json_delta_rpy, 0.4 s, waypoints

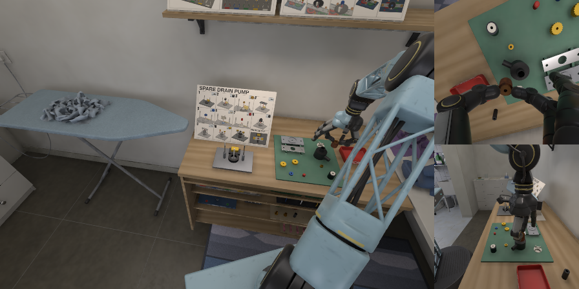R 583 -553 924, 0 0 -100, 73 68 0, 19, tips 0 -24 159, 30 94 176, 0 19 160, -30 95 176. Camera 19 183 1638, 68 -17 -71, -24 -97 0

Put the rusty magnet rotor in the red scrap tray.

{"arm": {"position": {"x": -28.0, "y": -128.0, "z": -40.4}, "rotation": {"roll": -0.3, "pitch": -0.2, "yaw": 2.7}, "grip": 0.03, "thumb": {"thumb_x": 0.0, "thumb_y": 8.9, "thumb_z": -4.4}, "index": {"index_x": 0.0, "index_y": 0.1, "index_z": -0.1}, "middle": {"middle_x": 0.0, "middle_y": -13.9, "middle_z": -7.1}, "ring": {"ring_x": 0.0, "ring_y": -0.4, "ring_z": 0.2}}}
